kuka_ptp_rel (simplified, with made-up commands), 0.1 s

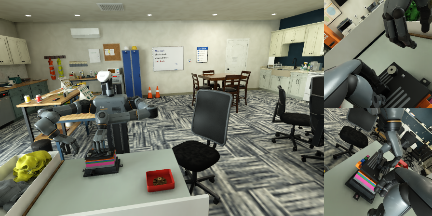R joints 69 69 -54 92 120 -78 -53, 584 -195 956, -1 -2 -100, 0 100 -2, 37, tips 17 20 123, 26 73 125, 6 74 125, -15 74 121. L joints 78 44 -73 116 48 -82 83, 559 -34 933, 2 0 -100, -99 13 -2, 11, tips 17 -32 124, 25 -60 125, 6 -58 125, -13 -56 121. Torso joints 560. Base. Camera 1587 236 1491, -95 14 -28, 15 99 -4

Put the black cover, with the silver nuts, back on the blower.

L: PTP_REL {A1 -0.11, A2 -0.13, A3 -0.14, A4 -0.11, A5 -0.21, A6 0.09, A7 0.05}
L: GRIP(0.0)
